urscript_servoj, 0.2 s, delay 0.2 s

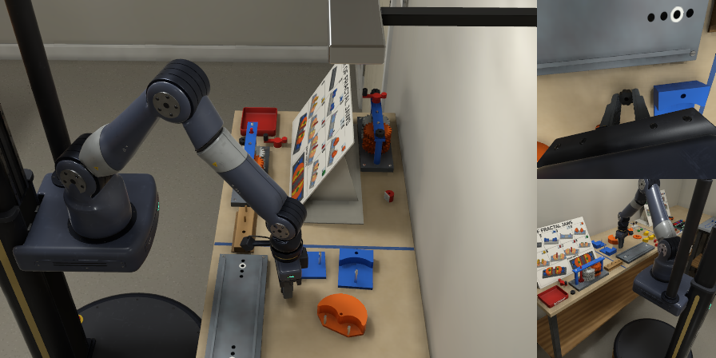R joints 20 50 86 1 45 -30, 506 -156 832, 0 1 -100, -18 98 1, 22. Torso joints 505. Base. Camera 527 -1120 2022, -4 75 -67, 100 4 -2
servoj([0.3412, 0.8710, 1.4966, 0.0111, 0.7771, -0.5296])
rq_move(203)
set_torso([0.505])
set_base([0.000, 0.000, 0.0000])

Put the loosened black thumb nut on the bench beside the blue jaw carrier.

servoj([0.3458, 0.9167, 1.4870, 0.0100, 0.7368, -0.5016])
rq_move(226)
set_base([0.000, 0.000, -0.0001])
